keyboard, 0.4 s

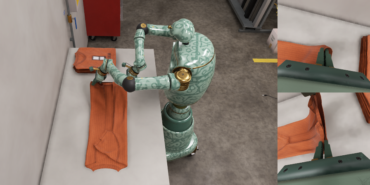R -42 1376 1317, -54 84 -4, -3 3 100, 6. L -255 1378 1305, -52 85 -4, -3 2 100, 3. Base. Camera 1563, 4 75 67, 100 -5 0

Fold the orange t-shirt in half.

R> d1 r31 s24 i1 j1 L> r30 s24 i1 j1 x3
